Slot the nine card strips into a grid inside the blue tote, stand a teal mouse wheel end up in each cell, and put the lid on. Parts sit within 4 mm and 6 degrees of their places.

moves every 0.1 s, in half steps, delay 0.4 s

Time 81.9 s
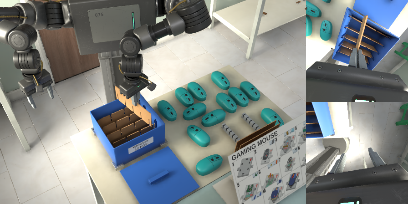C547 R387748481500600500426500432068e332662502 L478759488500600500428500431003e533666503

L500540500501512501500e495522490
L500532497499522501500
L496526496499530501500
L494524497500530500500
L496526499500520500500
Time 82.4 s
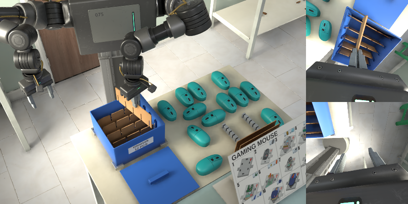C547 R387748481500600500426500432068e332662502 L478763488500600500428500431003e532668502

L499530499
L500538500
L501544501
L501550501
L500550500
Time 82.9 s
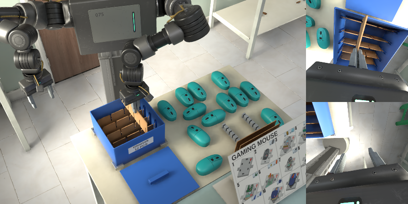C547 R387748481500600500426500432068e332662502 L477770487500600501415500448003e531673500

L500544500
L500536500e490524493
L500528500e493514496
L501526501
L500526500
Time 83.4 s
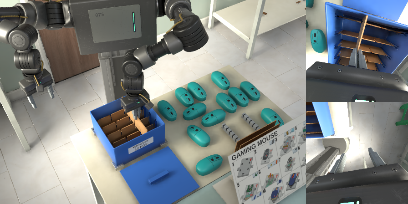C547 R387748481500600500426500432068e332662502 L477782487499600500415500448003e530681498

L500528500
L500532500
L500534500
L500530500
L501522501
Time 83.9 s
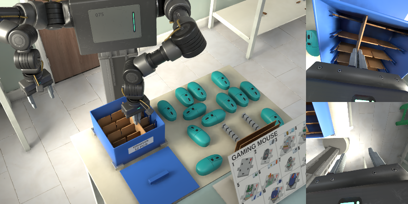C547 R387748481500600500426500432068e332662502 L477790487499600500415500448003e528687496

hold
L500504500
L500500500
hold
hold
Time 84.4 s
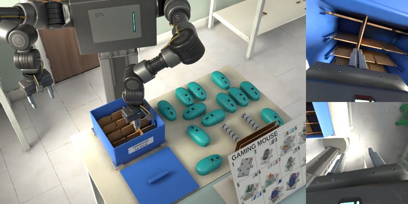C547 R387748481500600500426500432068e332662502 L477797487499600500415500448003e527693495

L500500500500500500510
hold
hold
hold
hold
hold
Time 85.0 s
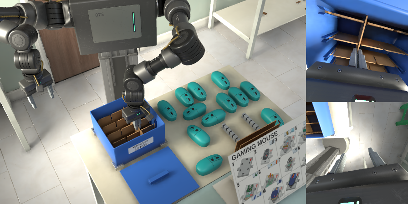C547 R387748481500600500426500432068e332662502 L477798487499600500415500448003e527693495

L500486500
L500464500
L500438500
L501422501
L507406501500492500500e513426518
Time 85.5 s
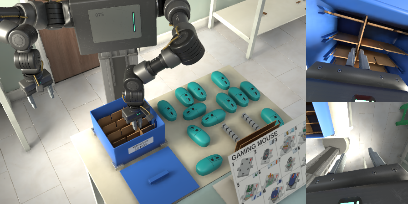C547 R387748481500600500426500432068e332662502 L477798487499600500415500448013e527693495

L517388499501478499500e525414526
L547400497501466499500e553426531
L590438497500458500500e592458534
L629478495501454501500e619488537
L643502494501454501500e624504543
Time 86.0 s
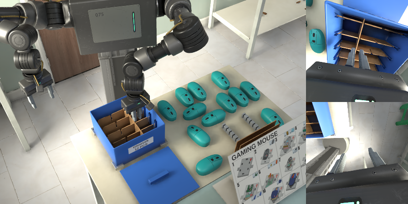C547 R387748481500600500426500432068e332662502 L478782487499600500416499446013e530681498

L646510494503454500500e618512547
L641510496501454499500e609514553
L640508494500454497500e602514558
L640510494500454497500e594514561
L643510494500454500500e584516562
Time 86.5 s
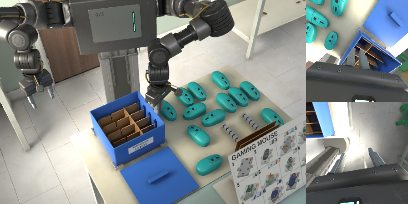C547 R388748481500600500426500432068e332662502 L505769486499600500443499418013e553672507

L643512494500456500500
L643510494500456500500
L640510494500454497500
L640508494500454497500
L640510494501454499500e538514544
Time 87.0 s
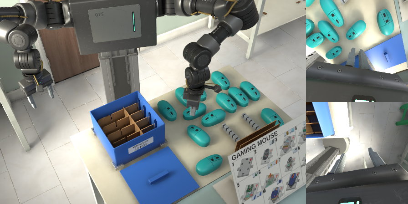C547 R387748481500600500426500432068e332662502 L540771485499600500480500402013e578675522

L640510494500456500500e529514536
L641510493499454499500e522516526
L638512493500456497500e516526515
L634518494500456497500e511540502
L610532494500466497500e504542493
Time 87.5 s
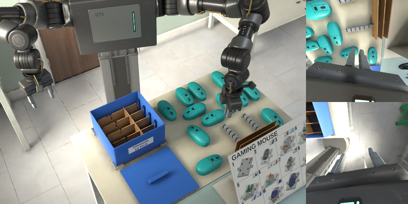C547 R387748481500600500426500432068e332662502 L576774484499600501520501402013e593681536

L573548495
L537544496499496499500
L513524498
hold
hold
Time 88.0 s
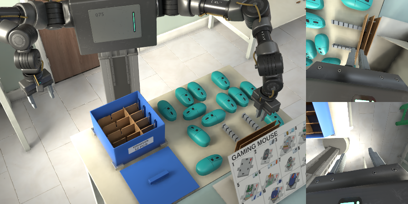C547 R388748481500600500426500432068e332662502 L608779483499600501552501415013e597688540

hold
hold
hold
L500516500
L499534501e500530494
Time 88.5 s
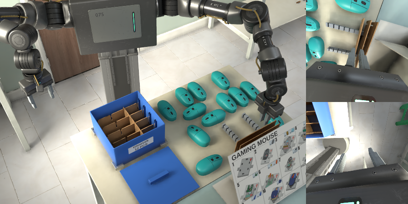C547 R387748481500600500426500432068e332662502 L611784483499600500552500415013e596692538

L499546501e500538494
L500548500500500500500
L500546500
L499538499
L499524499
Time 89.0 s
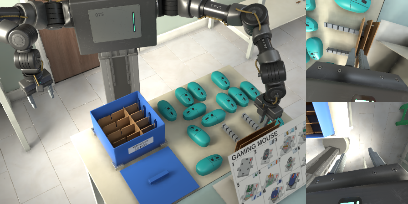C547 R387748481500600500426500432068e332662502 L611788483499600500552500415013e596695538

L500510500500500500497
L500502500
hold
L500500500500500500497
hold
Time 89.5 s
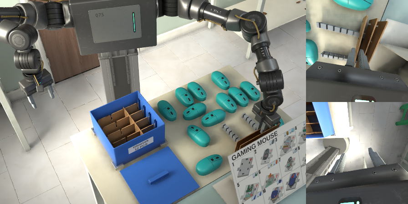C547 R387748481500600500426500432068e332662502 L611797482500600500552501415013e596702536

L500500500500500500497
hold
hold
L499494501500500500508
L499466501
